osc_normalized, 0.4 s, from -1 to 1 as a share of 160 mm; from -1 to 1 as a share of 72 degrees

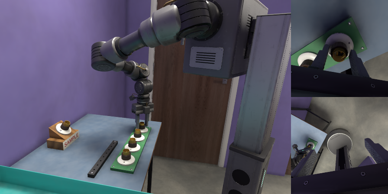R 453 -239 485, 0 0 -100, -26 -97 0, 110. L 387 113 46, 0 1 -100, -23 -97 -1, 46. Camera -242 795 453, 65 -72 -26, -74 -68 4

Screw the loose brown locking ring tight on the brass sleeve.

[0.000, 0.000, 0.000, 0.000, 0.000, 0.000, -1.00, 0.001, 0.004, -0.001, 0.000, 0.000, 0.000, 0.52]
